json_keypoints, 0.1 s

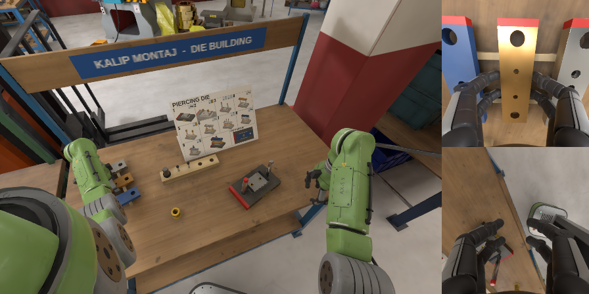R 503 -220 188, 0 0 -100, -96 -27 0, 37, tips 18 -26 146, 18 27 147, -18 27 147, -18 -27 147. L 407 606 26, 0 0 -100, 65 76 0, 50, tips 19 34 147, 18 -33 147, -18 -33 147, -18 34 147. Base. Camera 109 22 816, 62 16 -76, 25 -97 0
{"right": {"points": [503.3, -219.6, 307.9, 530.7, -212.0, 187.8, 475.3, -227.5, 188.0], "thumb": [18.4, -26.5, 146.2], "index": [18.4, 27.0, 146.5], "middle": [-18.4, 26.8, 146.7], "ring": [-18.4, -26.8, 146.8]}, "left": {"points": [407.6, 606.2, 146.1, 430.2, 632.5, 25.9, 384.2, 579.3, 26.2], "thumb": [18.6, 33.7, 146.9], "index": [18.4, -32.6, 147.1], "middle": [-18.4, -32.6, 147.2], "ring": [-18.4, 33.8, 146.9]}, "base": [0.0, 0.0, 0.000]}

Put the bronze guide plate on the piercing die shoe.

{"right": {"points": [503.2, -220.0, 307.9, 530.5, -212.3, 187.8, 475.3, -227.8, 187.9], "thumb": [18.4, -26.6, 146.2], "index": [18.4, 27.4, 146.4], "middle": [-18.4, 26.9, 146.7], "ring": [-18.4, -26.7, 146.7]}, "left": {"points": [407.2, 605.8, 146.0, 424.7, 626.0, 25.8, 388.9, 584.7, 26.1], "thumb": [18.6, 34.7, 146.9], "index": [18.4, -26.6, 147.1], "middle": [-18.4, -26.6, 147.2], "ring": [-18.4, 34.4, 145.9]}, "base": [0.1, -0.2, 0.000]}
